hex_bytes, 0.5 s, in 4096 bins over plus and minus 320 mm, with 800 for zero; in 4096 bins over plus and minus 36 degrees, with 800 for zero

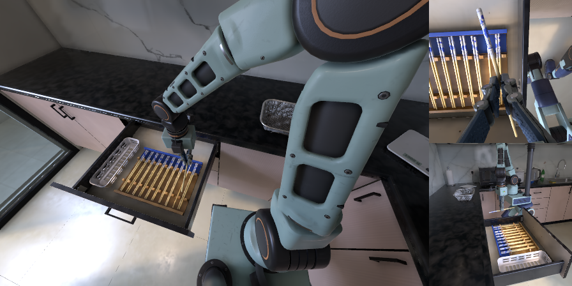R -113 522 289, 0 100 -2, 100 -1 -7, 6. Base. Camera 1349, 0 81 58, 100 0 0

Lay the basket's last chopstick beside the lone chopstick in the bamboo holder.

770707AB37E5800A69FFF800800800
